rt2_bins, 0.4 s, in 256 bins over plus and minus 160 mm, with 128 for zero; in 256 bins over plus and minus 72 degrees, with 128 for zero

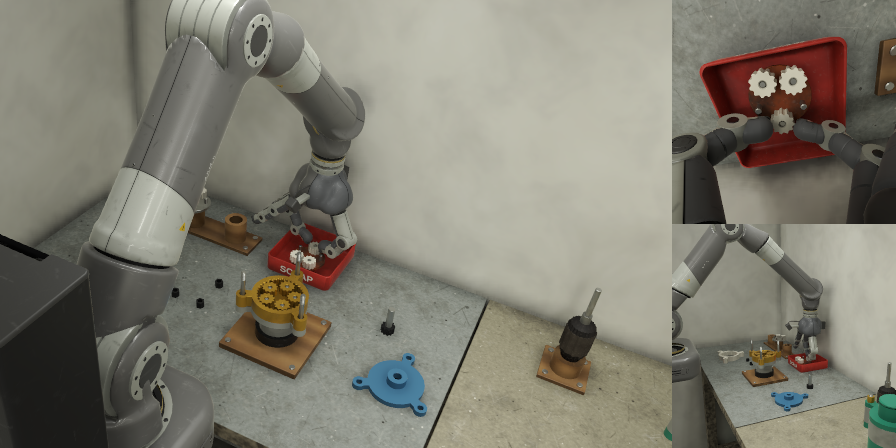R 616 -20 40, 0 2 -100, 24 97 2, 19, tips 0 -23 158, 30 122 159, 0 20 160, -30 124 157. Camera -376 -415 853, 77 28 -58, 41 -90 11

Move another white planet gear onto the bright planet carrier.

0 128 128 127 128 128 128 238 128 132 128 128 127 129 128 124 128 128 128 128
